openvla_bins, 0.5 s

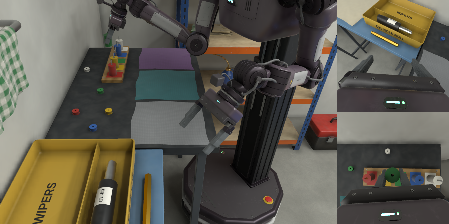R -273 -326 1272, -45 76 47, -13 -58 81, 35. L 73 63 750, -64 75 15, -45 -53 72, 110. Base. Camera 1422, 1 -81 -58

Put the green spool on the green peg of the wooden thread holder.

145 117 150 129 129 128 73 128 128 128 128 128 128 255 128 128 128
